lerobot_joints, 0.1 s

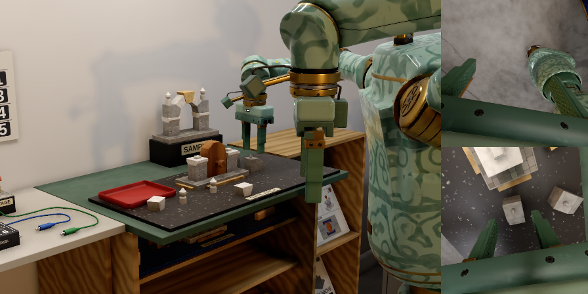R joints 110 82 -99 119 -124 107 -39, 420 -397 77, 1 -1 -100, 67 -74 1, 51. L joints 39 131 -22 125 154 -94 41, 319 440 229, 0 0 -100, 0 -100 0, 110. Torso joints 232. Base. Camera 378 1256 468, 8 -97 -23, -100 -8 0
{"right_j1.pos": 110.2, "right_j2.pos": 82.1, "right_j3.pos": -98.9, "right_j4.pos": 119.4, "right_j5.pos": -124.4, "right_j6.pos": 106.6, "right_j7.pos": -38.6, "right_grip.pos": 46, "left_j1.pos": 38.9, "left_j2.pos": 131.4, "left_j3.pos": -21.7, "left_j4.pos": 124.6, "left_j5.pos": 154.4, "left_j6.pos": -93.6, "left_j7.pos": 41.3, "left_grip.pos": 100, "t1.pos": 231.8, "forward.pos": 0.0, "left.pos": 0.0, "turn_left.pos": 0.0}

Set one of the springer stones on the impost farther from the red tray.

{"right_j1.pos": 107.2, "right_j2.pos": 82.0, "right_j3.pos": -99.8, "right_j4.pos": 119.3, "right_j5.pos": -124.6, "right_j6.pos": 102.2, "right_j7.pos": -35.9, "right_grip.pos": 46, "left_j1.pos": 38.9, "left_j2.pos": 131.4, "left_j3.pos": -21.7, "left_j4.pos": 124.6, "left_j5.pos": 154.4, "left_j6.pos": -93.6, "left_j7.pos": 41.3, "left_grip.pos": 100, "t1.pos": 231.8, "forward.pos": 0.0, "left.pos": 0.0, "turn_left.pos": 0.0}
